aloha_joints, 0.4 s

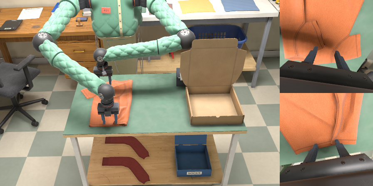R joints 86 17 -103 71 -90 75 -125, 916 9 25, 0 0 -100, 0 100 0, 56. L joints 82 26 -98 115 -102 83 -90, 612 -44 62, 0 0 -100, 0 -100 0, 56. Torso joints 671. Base. Camera 2102 219 1165, -78 -2 -62, 0 100 -4
[1.426, 0.461, -1.703, 2.015, -1.786, 1.455, -1.564, 0.51, 1.497, 0.292, -1.804, 1.244, -1.569, 1.302, -2.179, 0.51, 0.671, 0.000, 0.000, 0.000]

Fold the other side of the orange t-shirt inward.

[1.426, 0.461, -1.703, 2.015, -1.786, 1.455, -1.564, 0.51, 1.507, 0.336, -1.802, 1.275, -1.568, 1.307, -2.192, 0.51, 0.671, 0.000, 0.000, 0.000]
